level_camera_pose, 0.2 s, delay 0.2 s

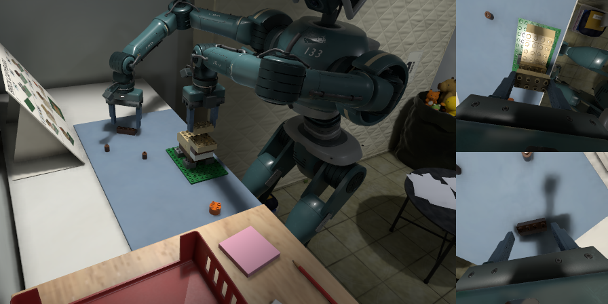R -284 607 1046, 0 100 1, -100 0 10, 75. L -23 504 891, 0 100 0, 86 0 51, 62. Base. Camera 659, 6 55 83, 99 -11 0
R429652512500600501400500510075 L494626473500600500586500551062 B500500500

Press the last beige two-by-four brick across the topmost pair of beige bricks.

R429657511500600500400500509075 L494630473499600501585500552053
